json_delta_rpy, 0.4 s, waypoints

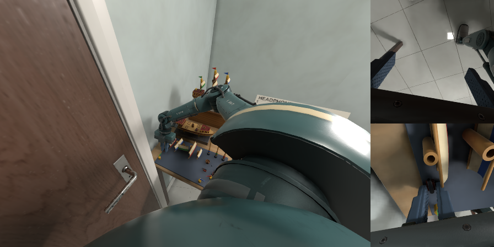R 471 -320 26, -8 25 -97, -95 -30 0, 14. L 76 426 76, -1 1 -100, -1 -100 -1, 110. Base. Head -49 41. Camera 85 -63 626, 49 -57 -66, -75 -66 0

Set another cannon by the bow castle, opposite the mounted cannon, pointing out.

{"right": {"position": {"x": 0.0, "y": 0.1, "z": 3.0}, "rotation": {"roll": 0.0, "pitch": 0.1, "yaw": 0.4}, "grip": 0.08}, "base": {"forward": -0.2, "left": 0.0, "turn_left": 0.0}}
